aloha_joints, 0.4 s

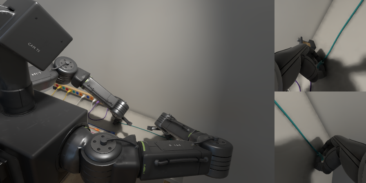R joints 89 63 -112 104 38 -59 60, 548 -358 0, -1 -33 -94, 100 -3 0, 3, tips 14 27 91, 15 49 92, 5 37 63, -8 34 55, -18 33 50. L joints 94 -5 -119 82 60 -81 93, 526 -50 -1, -1 33 -95, -100 -4 0, 2, tips 14 -28 91, 15 -49 91, 6 -37 62, -8 -34 55, -18 -33 50. Torso joints 639. Base. Camera -172 -333 647, 84 23 -50, 35 -92 16
[1.634, -0.091, -2.072, 1.430, 1.039, -1.410, 1.624, 0.03, 0.014, -0.028, 0.091, 0.015, -0.049, 0.091, 0.006, -0.037, 0.062, -0.008, -0.034, 0.055, -0.018, -0.033, 0.050, 1.554, 1.093, -1.962, 1.823, 0.658, -1.038, 1.044, 0.04, 0.014, 0.027, 0.091, 0.015, 0.049, 0.092, 0.005, 0.037, 0.063, -0.008, 0.034, 0.055, -0.018, 0.033, 0.050, 0.639, 0.000, 0.000, 0.000]

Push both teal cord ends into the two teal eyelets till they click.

[1.630, -0.093, -2.074, 1.428, 1.038, -1.408, 1.623, 0.00, 0.015, -0.033, 0.087, 0.016, -0.043, 0.089, 0.006, -0.037, 0.060, -0.008, -0.034, 0.053, -0.018, -0.033, 0.048, 1.551, 1.092, -1.963, 1.818, 0.660, -1.033, 1.041, 0.00, 0.015, 0.032, 0.088, 0.016, 0.043, 0.088, 0.005, 0.037, 0.060, -0.008, 0.034, 0.052, -0.018, 0.033, 0.048, 0.639, 0.000, 0.000, 0.000]
